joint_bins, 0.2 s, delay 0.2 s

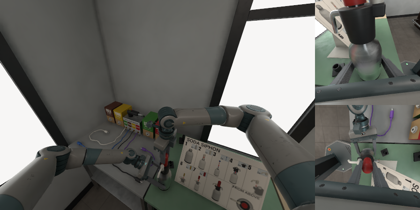R joints 87 26 -88 119 -92 92 40, 490 -59 258, 0 0 -100, 80 -60 0, 32. L joints 66 28 -108 89 -36 33 -96, 488 -65 58, -27 -82 -50, -95 31 0, 84. Torso joints 814. Base. Camera 148 -4 765, 87 -4 -49, -5 -100 0

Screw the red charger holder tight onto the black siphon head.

126 128 130 128 127 130 210 56 128 128 128 128 128 128 128 148 128 128 128 128
